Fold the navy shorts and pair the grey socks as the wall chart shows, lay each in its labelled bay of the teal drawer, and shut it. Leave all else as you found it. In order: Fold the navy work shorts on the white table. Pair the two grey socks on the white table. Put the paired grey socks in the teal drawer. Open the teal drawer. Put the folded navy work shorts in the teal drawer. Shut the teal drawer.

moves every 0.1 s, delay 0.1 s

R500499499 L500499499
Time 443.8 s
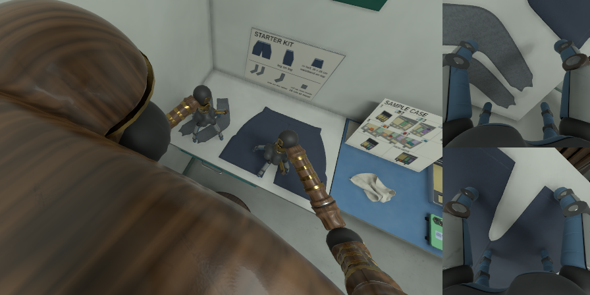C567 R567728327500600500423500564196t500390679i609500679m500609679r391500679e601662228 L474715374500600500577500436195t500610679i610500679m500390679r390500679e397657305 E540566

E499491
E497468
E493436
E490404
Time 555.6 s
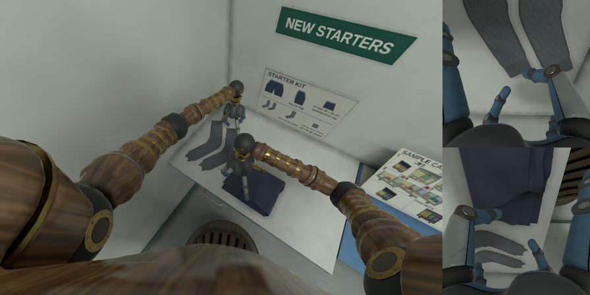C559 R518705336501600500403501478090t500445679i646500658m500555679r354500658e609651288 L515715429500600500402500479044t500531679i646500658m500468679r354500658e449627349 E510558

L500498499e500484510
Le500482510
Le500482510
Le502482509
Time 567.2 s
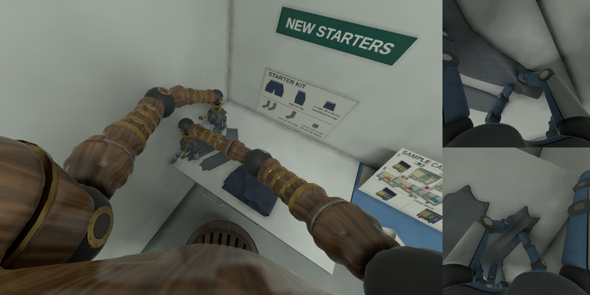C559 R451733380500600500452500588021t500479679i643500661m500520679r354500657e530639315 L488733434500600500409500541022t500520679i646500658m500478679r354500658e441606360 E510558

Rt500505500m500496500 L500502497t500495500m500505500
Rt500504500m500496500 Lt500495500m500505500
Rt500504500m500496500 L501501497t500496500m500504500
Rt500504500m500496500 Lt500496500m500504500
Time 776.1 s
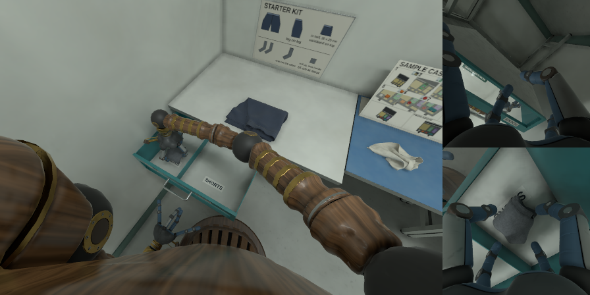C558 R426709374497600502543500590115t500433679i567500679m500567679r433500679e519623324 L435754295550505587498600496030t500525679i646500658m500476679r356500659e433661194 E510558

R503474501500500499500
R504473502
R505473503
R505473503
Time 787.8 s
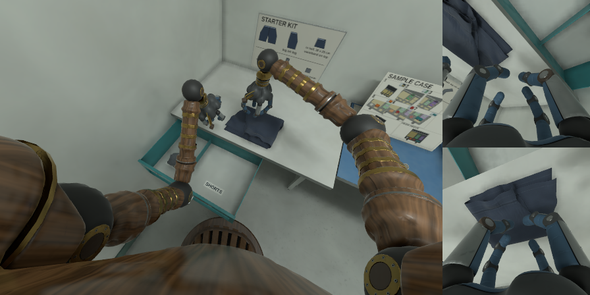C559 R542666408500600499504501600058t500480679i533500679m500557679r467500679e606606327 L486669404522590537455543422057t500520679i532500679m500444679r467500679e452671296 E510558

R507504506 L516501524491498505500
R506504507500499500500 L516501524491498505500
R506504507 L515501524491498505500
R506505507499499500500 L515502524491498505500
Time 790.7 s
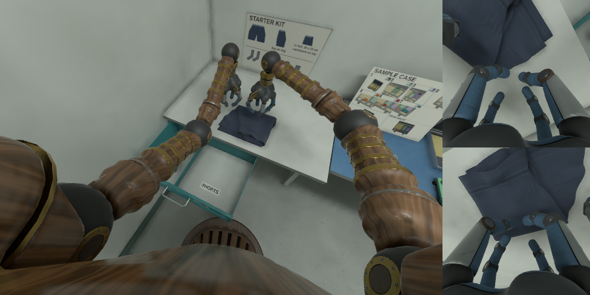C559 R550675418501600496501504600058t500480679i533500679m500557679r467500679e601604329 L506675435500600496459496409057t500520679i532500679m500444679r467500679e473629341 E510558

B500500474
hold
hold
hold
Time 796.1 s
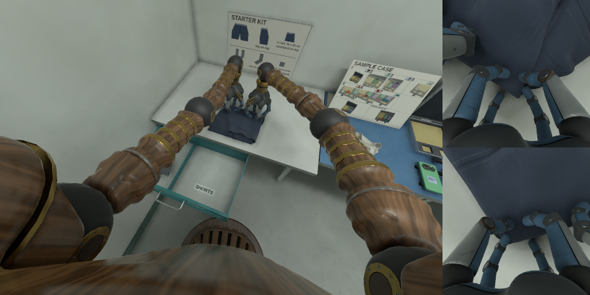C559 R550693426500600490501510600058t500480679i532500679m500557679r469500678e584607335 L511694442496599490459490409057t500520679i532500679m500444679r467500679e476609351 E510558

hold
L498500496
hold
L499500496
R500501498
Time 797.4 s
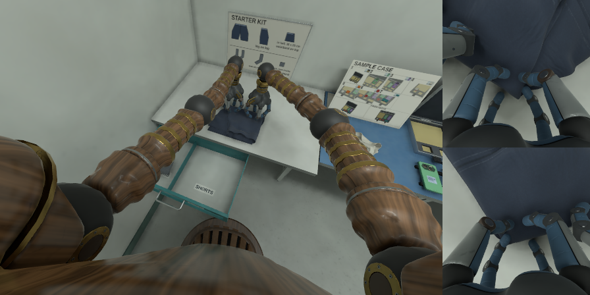C559 R550693426500600490501510600058t500480679i532500679m500557679r469500678e584607335 L511694442496599490459490409057t500520678i532500678m500444679r467500679e477608352 E510558

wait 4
Rt500513498m500493502
hold
Rt500511497m500493502
Rm500493502
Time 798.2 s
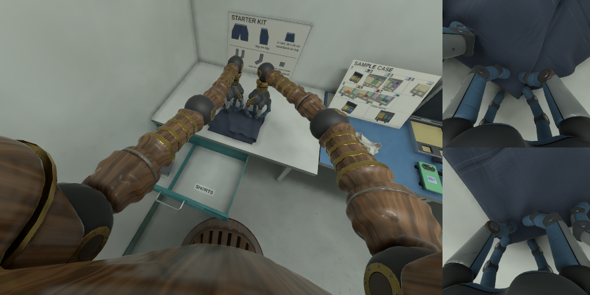C559 R550693426500600490501510600042t500490678i532500678m500552681r469500678e584607335 L511694442496599490459489409057t500520678i532500678m500444679r467500679e477608352 E510558

Rm500493501
Rm500492501
Rm500491500
Rm500490499
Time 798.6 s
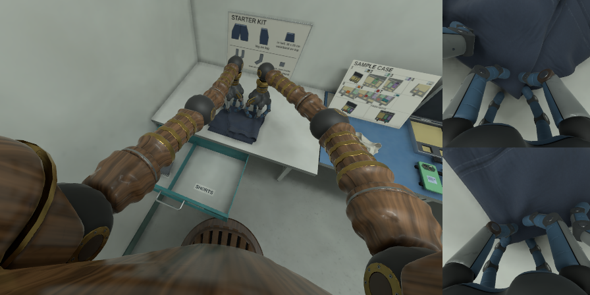C559 R550693426500600490501510600033t500492677i532500678m500545683r469500678e584607335 L511694442496599490459489409057t500520678i532500678m500444679r467500679e477608352 E510558

Rm500489498
Rm500488498
Rm499489498
Rm499488497
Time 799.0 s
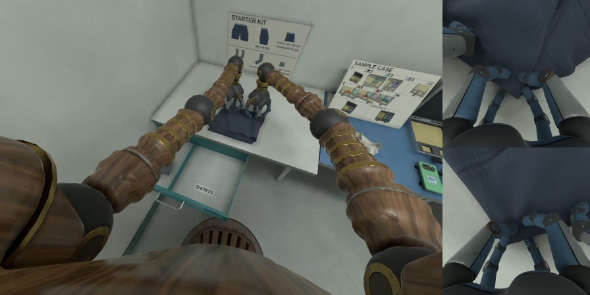C559 R550693426500600490501510600025t500492677i532500678m501536682r469500678e584607335 L511694442496599490459489409057t500520678i532500678m500444679r467500679e477608352 E510558

Rm499487497
Rm499487496
Rm499487496
Rm499487495
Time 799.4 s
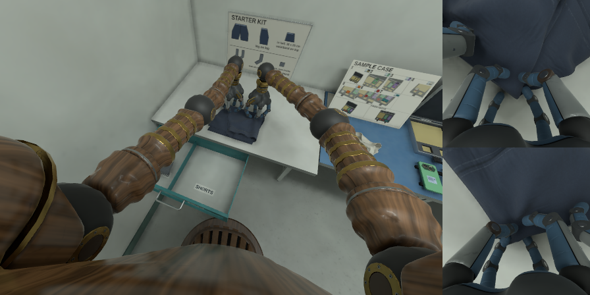C559 R550693426500600490501510600019t500492677i532499678m501530681r470500678e584607335 L511694442496599490459489409057t500520678i532500678m500444679r467500679e477608352 E510558

Rm499487495
R500502498m499487495
Rm499487495
Rm499487495
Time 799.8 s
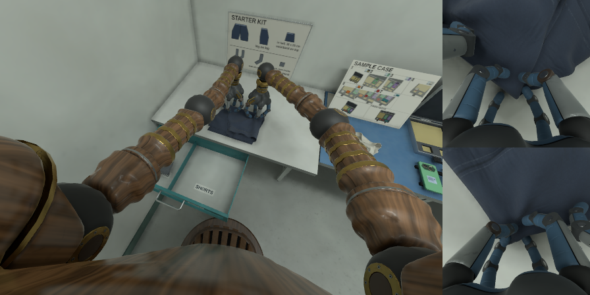C559 R550693426500600490501510600014t500492677i532499678m501526680r470499677e584607335 L511694442496599490459489410057t500520678i533500678m500444679r467500679e477608352 E510558

Rm499487495
Rm499487495
Rm499486495
Rm499486494
Rm499486494
Rm499485493
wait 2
Rm499485493 Lt500489499m500509501
Lm500507502
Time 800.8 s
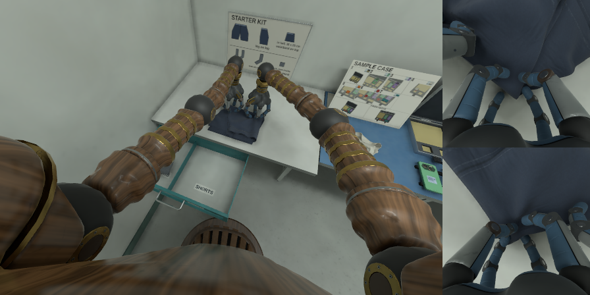C559 R550693426500600491501509600011t500492678i532497678m501522680r470498677e583607335 L511694442496599490459489410057t500520678i533500678m500444679r467500679e477608352 E510558

Lt500488498m500507502
Rm499485493 Lm500507502
Lm501507502
Lm501507501
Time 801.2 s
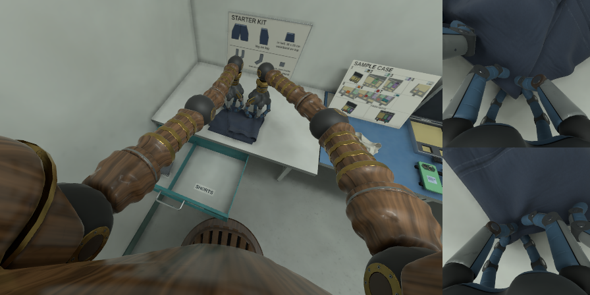C559 R550693426500600490501510600010t500491678i532497678m501521680r470498677e583607335 L511694442496599490459490409035t500507677i533500679m500452681r467500679e477608352 E510558

Lm501507501
Lm501507501
Lm501507501
Lt500497498m501509500
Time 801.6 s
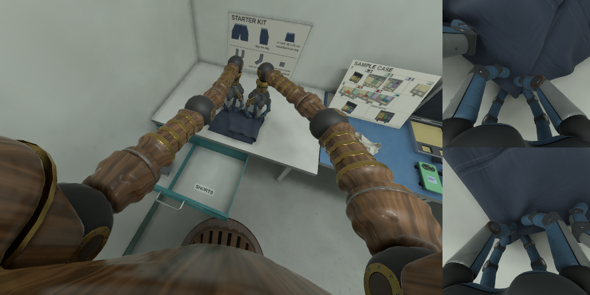C559 R550693426500600490501510600010t500491678i532497678m501520680r470498677e583607335 L511694442496600491459490409028t500506677i534501679m500459683r467500679e477608352 E510558

Lt500496497m501509499
hold
Lt500497497m500506499
Lm500506499
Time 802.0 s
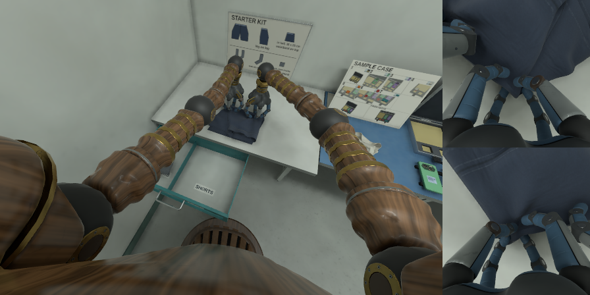C559 R550693426500600490501510600010t500491678i532497678m501520680r470498677e583607335 L511694442496600491459490409019t500504675i534501679m501465683r467500679e477608352 E510558

Lm500506499
Lm500506499
Lm500507499
hold
Lm501507499
Lm501507499
Lm500508499
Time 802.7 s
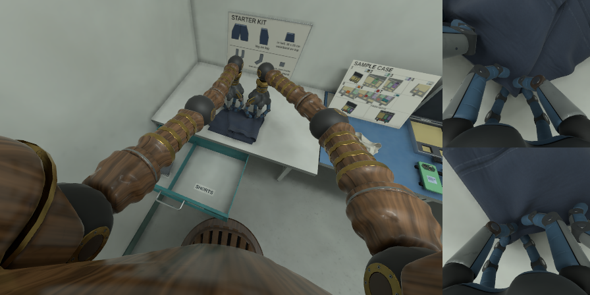C559 R550693426500600490501510600010t500491678i532497678m501520680r470498677e583607335 L511694442496600491459490409014t500503674i533501679m501469684r467500679e477608352 E510558

hold
Lm500507498
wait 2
L497502494
R501501497 L497501494
R501500497 L497500494
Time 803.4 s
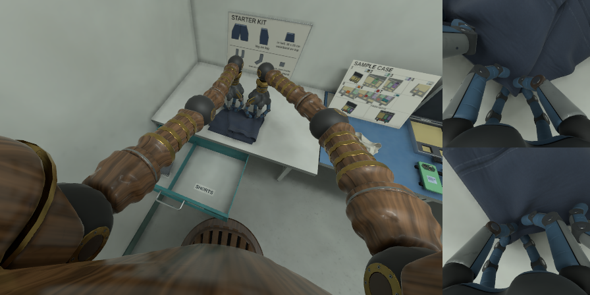C559 R550693426500600490501510600010t500491678i532497678m501520680r470498677e583607335 L511694443496600491459490409012t500503674i533501679m502471685r467500679e477608352 E510558

R501499498m499485493 L497499494m500507498
L497498494m500508498
R500498497
R500497497m498485492 L497497495
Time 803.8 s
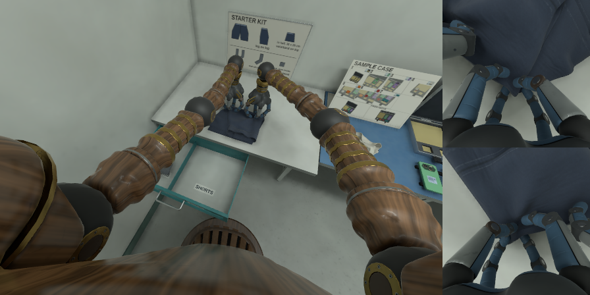C559 R550693426500600490501510600009t500491678i532497678m502520680r470498677e584607334 L511694442496599491459490409011t500503674i534501679m502472685r467500679e476609351 E510558

R501496497m498484492 L497495495
R500495497 L497494495
R500494497 L498493495
R500493497m499484491 L498494495
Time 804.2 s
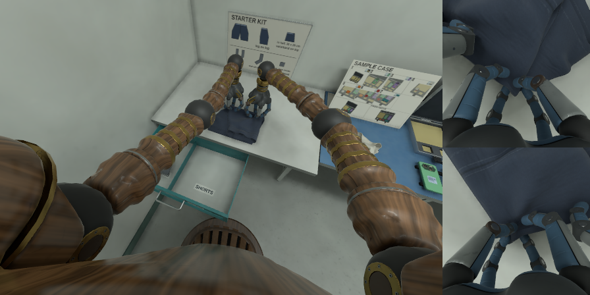C559 R549691425500600490501510600008t500491678i532497678m501519680r470498677e585607334 L510692441496599490459490409010t500503674i534501679m503474685r467500679e476612350 E510558

R500493497 L498494496
R500494497 L498493496
R500494497 L498493496
R500493497 L498493496
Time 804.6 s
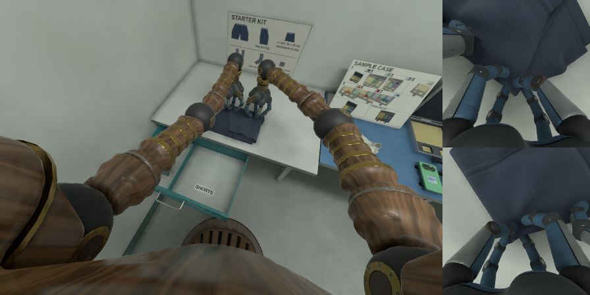C559 R549689425500600490501510600008t500491678i532497678m501518679r470498678e586607334 L510690440496599490459489409009t500503674i534501679m503474684r467500679e476614349 E510558

R499493498 L498494496
R499494498 L498494497
hold
R500498498
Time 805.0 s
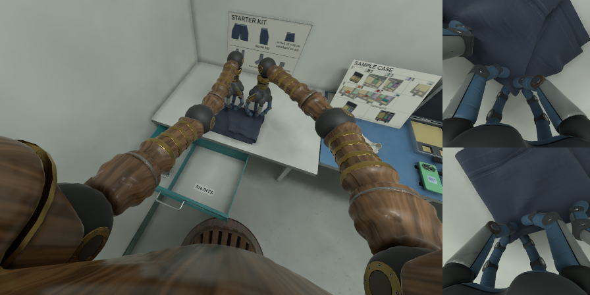C559 R549687424500600490501510600008t500491678i532497678m501518679r470498678e587606334 L510687440496599490459490410009t500503674i534501679m503475684r467500679e476616348 E510558

hold
hold
L499498497
R500498498
R499497496 L498498496
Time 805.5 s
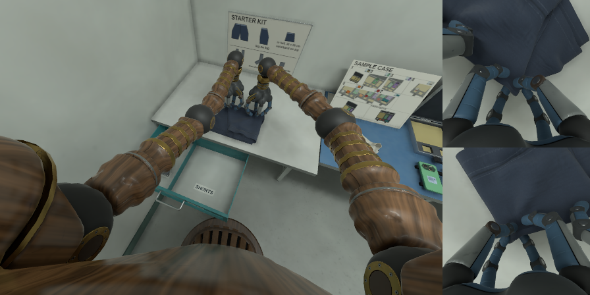C559 R549687424500600490501510600008t500491678i532497678m501518679r470498678e588606334 L510687440496599490459489410009t500503674i534501679m503475684r467500679e476616348 E510558

R498496494 L497496494
R497494491 L496494491501500499500
R496492489 L495492489
R495491487501500500500 L494492486501500500500
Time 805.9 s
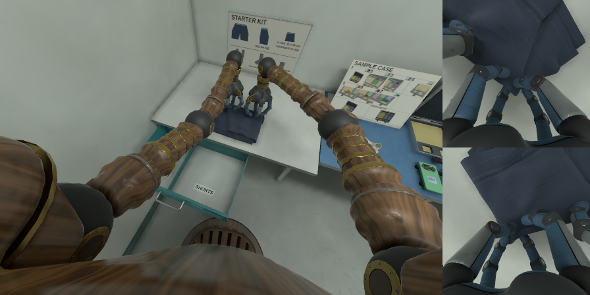C559 R548685422500600490501510600008t500491678i532497678m501518679r470499678e590607333 L509685437497600491459491409009t500503674i534501679m503475684r467500679e475620346 E510558

R494490486 L494490485501500500500
R495490485501500500500e510500496 L493490484501500500500
R494489485501500500500 L493490485501500500500
R494489485501500501500 L494491485501500500500
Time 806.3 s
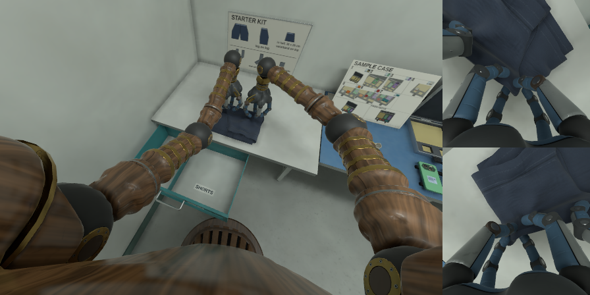C559 R546681416501600493501507600008t500491678i532497678m501518679r469499678e596608330 L506681432497600494459493409008t500503674i534501679m503475684r467500679e473630340 E510558

R494490486501500501500 L494491486501500499500
R496492490 L495493490e502504495
R497495493500500500500 L497495494e507499498
R498496494 L498495496500499500500e511498497
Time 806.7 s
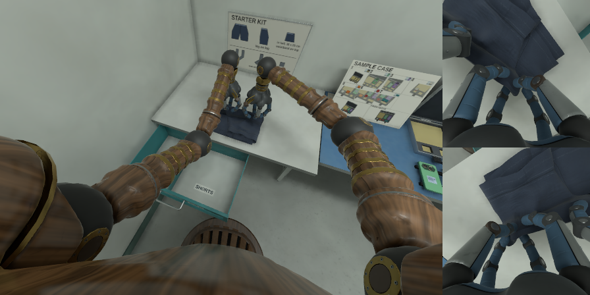C559 R544677412500600494500506600008t500491678i532497678m501518679r469499678e601609328 L505678427498600495458495409008t500503674i534501679m503475684r467500679e472637335 E510558

R498496494 L499492498502499500500e523496493
R498495494 L498492497e535492489
R498495493501500500500 L497498491500500501500e535492487
R497495492 L496499488e523496489
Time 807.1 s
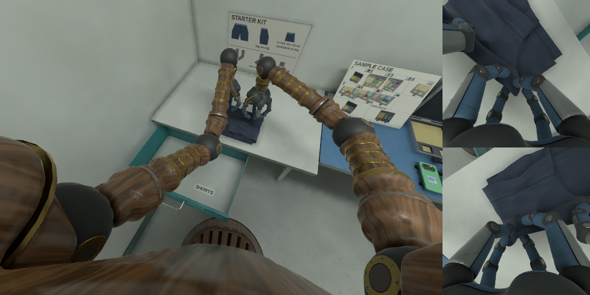C559 R543676410500600494501506600008t500491678i532497678m501518679r469499678e602610327 L504676426500600497459497409008t500503674i534501679m503475684r467500679e482637331 E510558

R496494491501500500500 L495496489e513499492
R496494492 L496495492e509499495
R497495494 L497497495e508496498
L498498497
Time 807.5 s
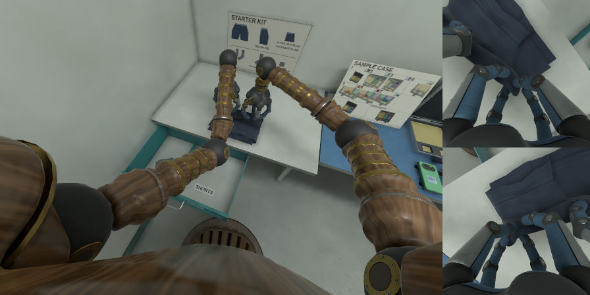C559 R542674407500600496500504600008t500491678i532497678m501518679r469499678e604610326 L503675422499600497459497409008t500503674i534501679m503475684r467500679e489637326 E510558

hold
hold
hold
L499498499
R500495499e498495501 L499495499e500494502
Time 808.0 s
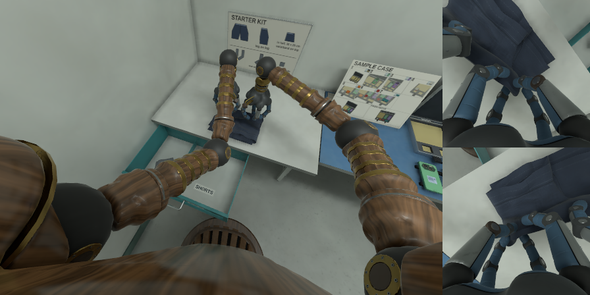C559 R542674406500600496500504600008t500491678i532497678m501518679r469499678e604610325 L502674422498600496459496409008t500503674i534501679m503475684r467500679e490637325 E510558

R500489499e498489501 L499490499e499488502
R499483499e498484501 L499484499e499482502
R499479498e497481501 L499479499e499479503
R499474498e498479502 L499474499e500477504
